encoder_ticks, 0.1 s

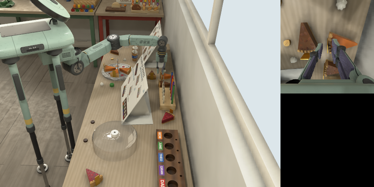R joints -20 102 91 62 79 95 -101, 856 -129 60, 0 0 -100, 86 -52 0, 26. Torso joints 601. Base. Camera -129 -1572 1045, 40 72 -57, 88 -48 2
1819,3204,3083,2759,2948,3124,893,26,601,0,0,2048

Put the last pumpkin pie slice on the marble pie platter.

1819,3204,3082,2759,2948,3124,894,0,601,0,0,2048
